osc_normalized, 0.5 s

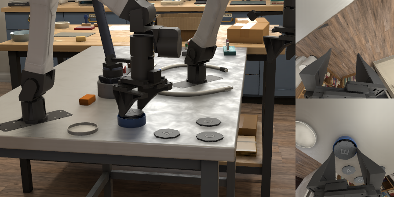R 259 -126 39, -1 0 -100, -17 99 0, 64. L 396 295 130, 1 -1 -100, 4 100 -1, 75. Camera 1236 -833 413, -76 59 -28, 62 78 -3

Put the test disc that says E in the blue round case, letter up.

[0.007, -0.001, -0.023, -0.005, 0.007, 0.028, -0.43, 0.000, 0.000, 0.000, 0.000, 0.000, 0.000, -1.00]
